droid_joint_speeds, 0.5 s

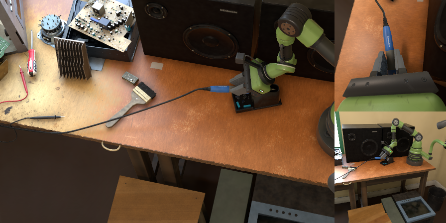R joints 22 55 131 -14 -65 -170, 344 -53 86, 75 17 -64, 26 -96 5, 22. Camera 208 779 1516, 20 -43 -88, -96 -24 -10

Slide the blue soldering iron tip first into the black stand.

[-0.03, 0.01, -0.03, 0.01, 0.02, 0.01, 0.87]
